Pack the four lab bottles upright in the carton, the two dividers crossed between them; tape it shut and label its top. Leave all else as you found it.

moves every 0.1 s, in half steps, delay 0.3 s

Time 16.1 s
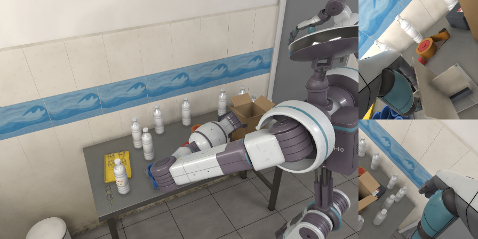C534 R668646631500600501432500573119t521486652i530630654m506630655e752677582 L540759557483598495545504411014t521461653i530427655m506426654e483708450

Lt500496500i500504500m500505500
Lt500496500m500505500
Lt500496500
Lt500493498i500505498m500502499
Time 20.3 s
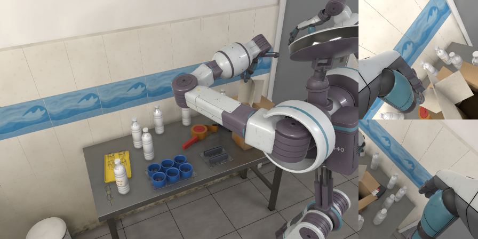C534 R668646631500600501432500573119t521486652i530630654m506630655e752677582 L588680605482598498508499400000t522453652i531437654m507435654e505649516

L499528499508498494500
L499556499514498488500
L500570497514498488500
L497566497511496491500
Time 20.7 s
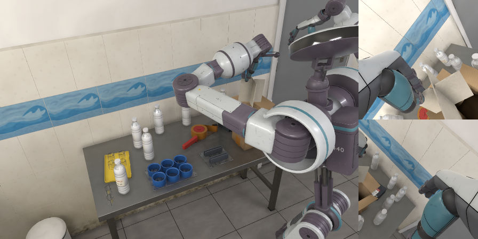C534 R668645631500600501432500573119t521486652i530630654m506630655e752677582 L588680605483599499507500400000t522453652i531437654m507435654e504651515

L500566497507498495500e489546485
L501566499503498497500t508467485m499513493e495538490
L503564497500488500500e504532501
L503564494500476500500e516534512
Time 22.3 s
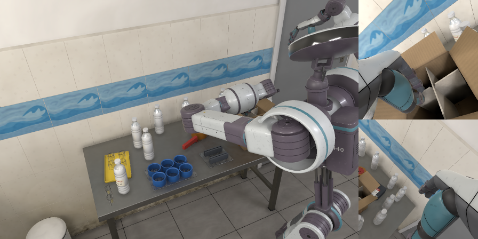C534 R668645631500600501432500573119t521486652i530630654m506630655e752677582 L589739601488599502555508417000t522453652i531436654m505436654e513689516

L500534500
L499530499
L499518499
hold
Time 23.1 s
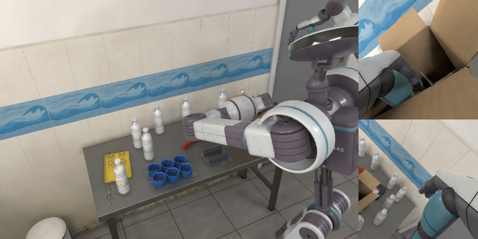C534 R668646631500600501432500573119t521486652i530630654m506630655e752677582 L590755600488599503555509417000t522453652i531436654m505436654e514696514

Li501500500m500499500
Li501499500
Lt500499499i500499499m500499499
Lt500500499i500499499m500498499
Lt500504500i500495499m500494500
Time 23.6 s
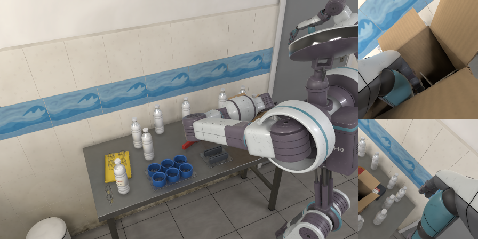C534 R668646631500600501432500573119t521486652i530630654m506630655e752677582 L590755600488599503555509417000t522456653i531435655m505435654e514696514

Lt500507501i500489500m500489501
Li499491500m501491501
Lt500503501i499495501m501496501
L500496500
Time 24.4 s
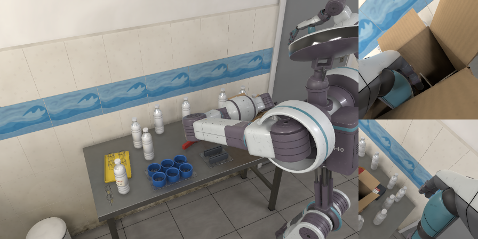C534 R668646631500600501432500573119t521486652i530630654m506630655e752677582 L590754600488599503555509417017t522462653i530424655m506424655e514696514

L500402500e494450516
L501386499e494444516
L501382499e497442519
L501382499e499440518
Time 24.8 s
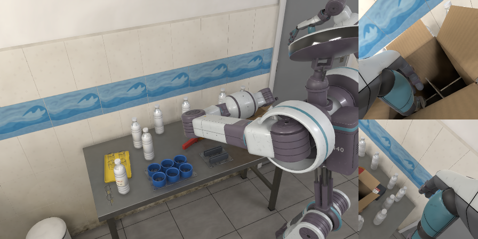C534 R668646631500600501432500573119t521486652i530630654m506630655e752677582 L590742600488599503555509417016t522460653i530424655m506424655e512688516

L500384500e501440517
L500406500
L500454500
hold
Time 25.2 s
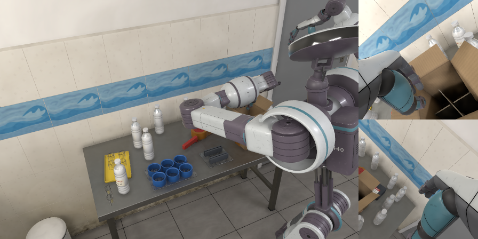C534 R668646631500600500432500573119t521486652i530630654m506630655e752677582 L590717600489599503555509417015t522460653i530424655m506424655e511676519

hold
hold
hold
L450504501500504500500t500501500i500498500m500498500e459478468
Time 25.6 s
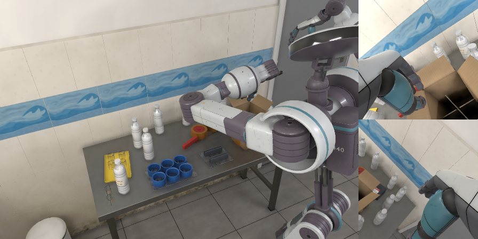C534 R668646631500600500432500573119t521486652i530630654m506630655e752677582 L589708600489599503555509417015t522460653i530424655m506424655e511673520

L398508502499506499500t500505500i500495500m500495500e423476433
L366510502499508499500t500508500i500492500m500491500e411488411
L365512499498508496500t500511500i500490500m500490500e419504410
L368510502500508497500t500511500i500489500m500489500e428504410
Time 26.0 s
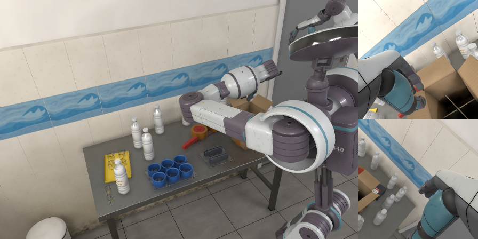C534 R668646631500600500432500573119t521486652i530630654m506630655e752677582 L583709601488599503554509416017t522460653i530423655m506423655e504669514

L374512504500508497500t500511500i500489500m500489500e435504411
L377510504499510499500t500509500i500491500m500491500e444500413
L375512500499510499500e451502414
L374510502500510497500e457502417
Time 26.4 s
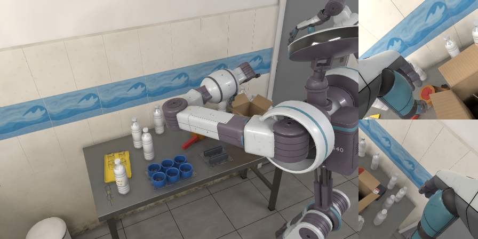C534 R667646631500600501432500573119t521486652i530630654m506630655e752677582 L555711601490599502549507413041t522473653i530411655m505411655e489670495

L371510502500512497500e462500422
L371512502500512497500e467502429
L373510503500512497500e473500435
L374510504500510497500e480500444
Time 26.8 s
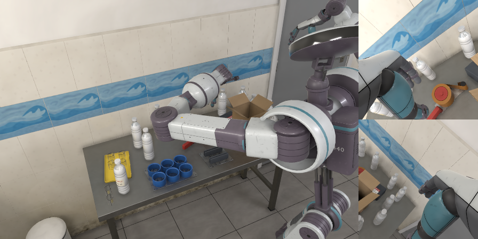C534 R668646631500600501432500573119t521486652i530630654m506630655e752677582 L529713601492600502542505409055t522480653i530404655m505404655e480670478

L374510504500510497500e484500453
L376512503500512497500e487500461
L374514502500512497500e490502469
L373508503501512499500e493500478
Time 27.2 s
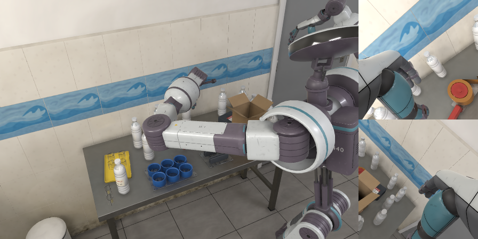C534 R668645631500600501432500573119t521486652i530630654m506630655e752677582 L505715601494600502535504406056t522480653i530404655m505404655e476670468

L374512502500510497500e497502489
L376514503500510497500e499504499
L374510504499512499500e503502508
L376510503499512499500e508504521
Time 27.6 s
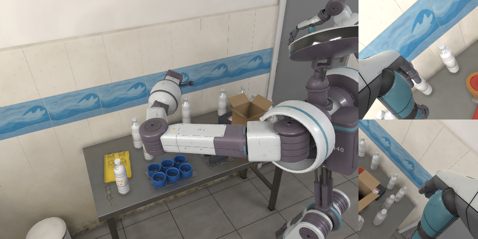C534 R668645631500600501432500573119t521486652i530630654m506630655e752677582 L479718602496600501527502404056t522480653i530404655m505404655e474670462

L374508504500512500500e511504532
L376512503500512500500e515504546
L378518503499510499500e523502561
L397528503500510500500e529502569
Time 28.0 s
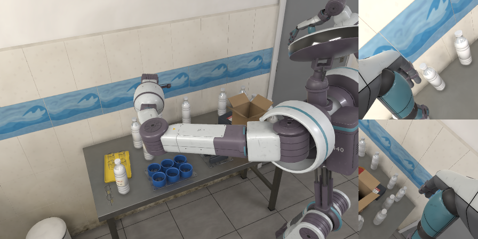C534 R668645631500600501432500573119t521486652i530630654m506630655e752677582 L452720602498600500518501402056t522480653i530404655m505404655e474670464

L421538504500508500500e531506569
L458532502e522506544
Le506502517
hold
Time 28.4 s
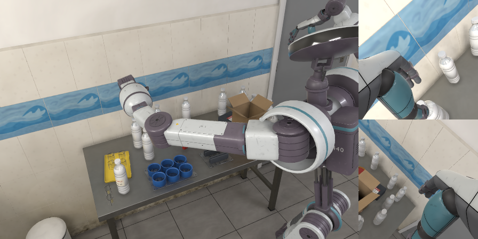C534 R668645631500600501432500573119t521486652i530630654m506630655e752677582 L425725602501600501509500400056t522480653i530404655m505404655e481671480

L501498499
L501506499t500496500i500502500m500502500
L501518501t500493500i500505500m500505500
L501532501500502500500i500505500m500505500
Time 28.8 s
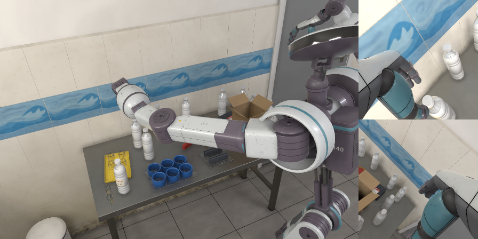C534 R668645631500600501432500573119t521486652i530630654m506630655e752677582 L421728602500600500509500400056t522480653i530404655m505404655e482671482

L501542501t500495500i500506500m500505500
L500538500t500496500i500506500m500505500
L501536499i500506500m500505500
L503534500t500496500i500506500m500505500
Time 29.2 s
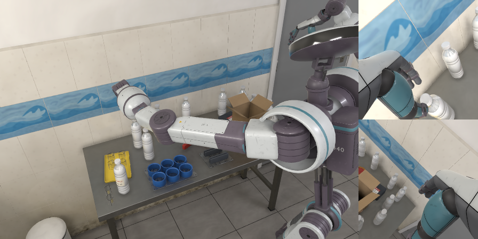C534 R668646631500600500432500573119t521486652i530630654m506630655e752677582 L422733602500600500508500400045t522474653i530409655m506408655e483674483

L501522501t500496500i500506500m500505500
Lt499500500i500506500m500505500
Li500506500m500506500
Li500506500m500506500
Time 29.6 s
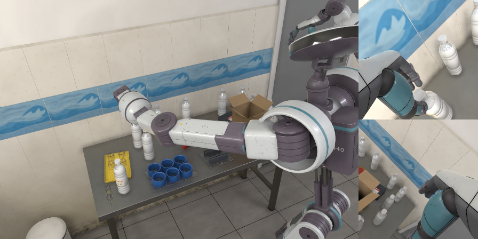C534 R668646631500600501432500573119t521486652i530630654m506630655e752677582 L422740602500600500508500400034t522470653i530416655m506415655e484678483

Li500506500m500506500
Li500506500m500506500
Li500501500m500506500
Lm500506500
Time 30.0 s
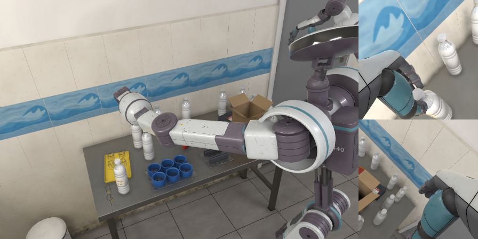C534 R668646631500600501432500573119t521486652i530630654m506630655e752677582 L422740602500600500508500400029t521471654i530423655m506421655e484678484

Lm500506499
Lm500503499
Lt501485497i500509497m500503498
Lt502475494i499515495m501505497
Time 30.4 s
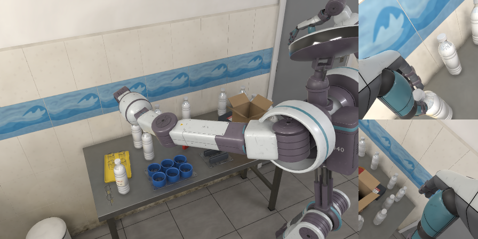C534 R668646631500600501432500573119t521486652i530630654m506630655e752677582 L422740602500600500508500400025t521472654i530425655m506429655e484678484

Lt502476494i499515495m501506497
L499498499i499515495m501507497
L499492499
L500480500
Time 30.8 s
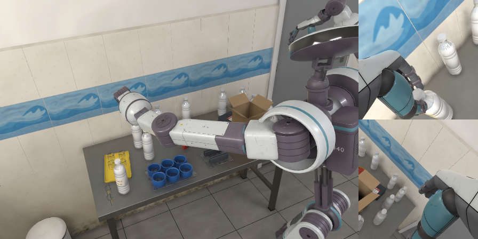C534 R668646631500600501432500573119t521486652i530630654m506630655e752677582 L422740602500600500508500400020t521469653i530427655m506429654e484678484

L499464501t502476494i500515495m500508497
L500450500t503474493i499517494m500509496
L503440500t503471491i499519492m501510495
L504436498t504470491i499520492m501511495e488468492
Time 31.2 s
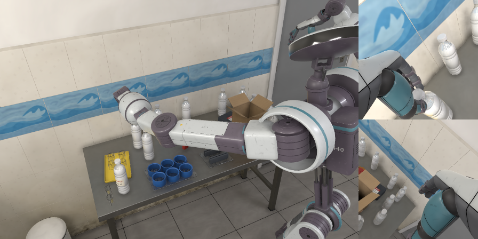C534 R667646631500600500432500573119t521486652i530630654m506630655e752677582 L422738602500600500508500400020t521468653i530427655m506429655e483676483

L504432498e488464489
L511436497e488470486
L525438499e486476479
L540442498500502500500e485480472
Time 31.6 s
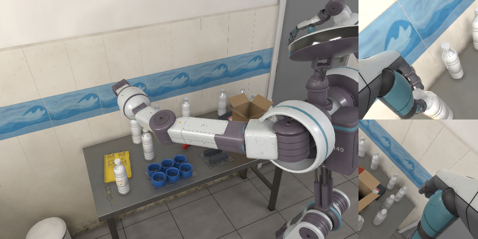C534 R668646631500600501432500573119t521486652i530630654m506630655e752677582 L422726602500600500508500400019t521468653i531427655m505430655e481670481

L555448496500504500500e483484465
L568450497500504500500e483486463
L583456495500504500500e484488461
L597458494499506499500e486490462
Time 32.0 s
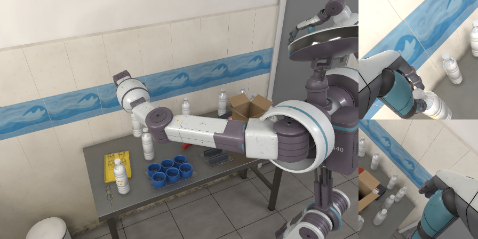C534 R667646631500600500432500573119t521486652i530630654m506630655e752677582 L428714602500600500507500400018t521467653i531428655m505430655e478666475

L609450496500508497500e487486467
L616450495500508497500e489484474
L620446496501508499500e492482479
L620444496501506499500e495480487
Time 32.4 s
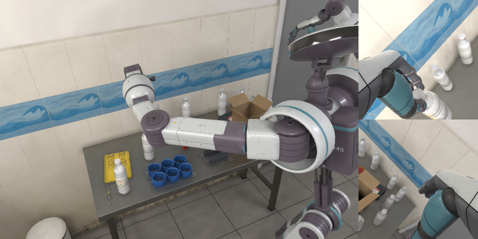C534 R668646631500600500432500573119t521486652i530630654m506630655e752677582 L446705601499600501503501400018t521467653i531428655m505430655e474664467

L620448496499506499500e498480496
L619448495499508499500e499478501
L620448496500508497500e502476507
L619450495500508497500e505476513
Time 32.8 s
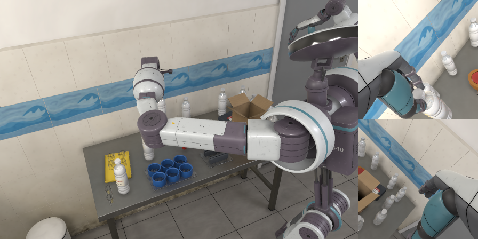C534 R668646631500600500432500573119t521486652i530630654m506630655e752677582 L471694601499600502499502400018t521467653i531428655m505430655e473660463

L620446496500508500500e507474520
L620448496500508500500e507474525
L620450496499508499500e510474531
L619446497500506497500t505471491e513468533
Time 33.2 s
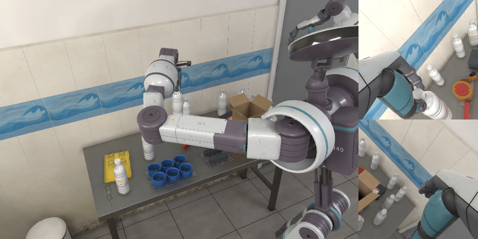C534 R668645631500600501432500573119t521486652i530630654m506630655e752677582 L496684600500600502493502400018t521467653i531428655m505430655e474655465

L620450496501506499500e514468538
L621458494500508500500e516472542
L621464494500508500500e520474546
L623464496500508500500e525472550
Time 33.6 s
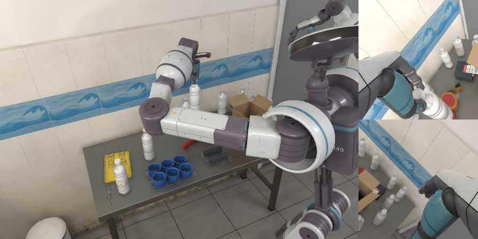C534 R668645631500600501432500573119t521486652i530630654m506630655e752677582 L522673600500600502488502401018t521467653i531428655m505430655e476649472

L626476496501508499500e528476553
L627484494500508497500e529478557
L627488494500506500500e535480559
L624496494500506500500e538482562
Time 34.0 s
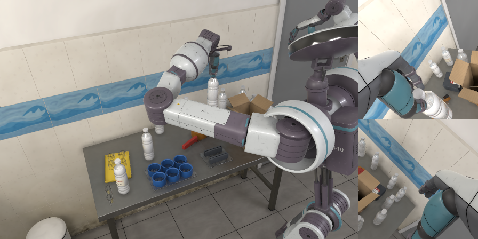C534 R668646631500600501432500573119t521486652i530630654m506630655e752677582 L548667599500600503483503402018t521467653i531427655m505430655e481643482

L614496496501506499500e538484556
L602502495501506499500e536490552
L583500498500506500500e533490544
L568500497e529490537
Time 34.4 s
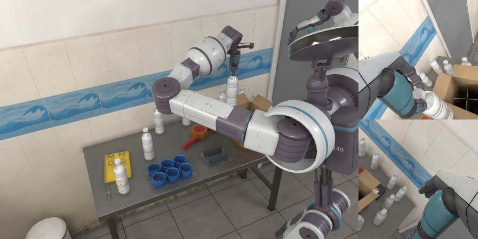C534 R668645631500600501432500573119t521486652i530630654m506630655e752677582 L571665598500600503479503402018t521467653i531427655m505430655e487640492

L549500496501502499500e521494527
L535498497501502499500e514496518
L518496498
L506494500500502500500
